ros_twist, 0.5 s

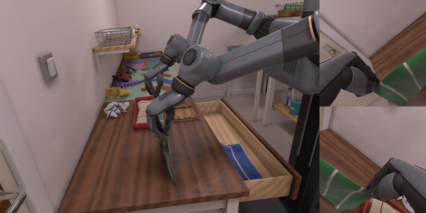R 632 -56 1012, 0 0 -100, 100 2 0, 0, tips 16 40 124, 24 51 125, 6 52 125, -13 48 121. L 621 261 1012, -1 0 -100, -100 -3 1, 0, tips 15 -39 124, 24 -51 125, 6 -51 125, -13 -48 121. Base. Camera 632 783 1325, -1 -91 -41, -100 5 -8

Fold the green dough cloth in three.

right_twist: {linear: {x: 0.023, y: 0.000, z: 0.028}, angular: {x: 0.00, y: -0.02, z: 0.02}}
right_gripper: {position: 0.000}
right_thumb: {thumb_x: 0.000, thumb_y: 0.000, thumb_z: 0.000}
right_index: {index_x: 0.000, index_y: 0.000, index_z: 0.000}
right_middle: {middle_x: 0.000, middle_y: 0.000, middle_z: 0.000}
right_ring: {ring_x: 0.000, ring_y: 0.000, ring_z: 0.000}
left_twist: {linear: {x: 0.024, y: 0.000, z: 0.028}, angular: {x: 0.00, y: 0.00, z: 0.00}}
left_gripper: {position: 0.000}
left_thumb: {thumb_x: 0.000, thumb_y: 0.000, thumb_z: 0.000}
left_index: {index_x: 0.000, index_y: 0.000, index_z: 0.000}
left_middle: {middle_x: 0.000, middle_y: 0.000, middle_z: 0.000}
left_ring: {ring_x: 0.000, ring_y: 0.000, ring_z: 0.000}
cmd_vel: {linear: {x: 0.000, y: 0.000}, angular: {z: 0.000}}
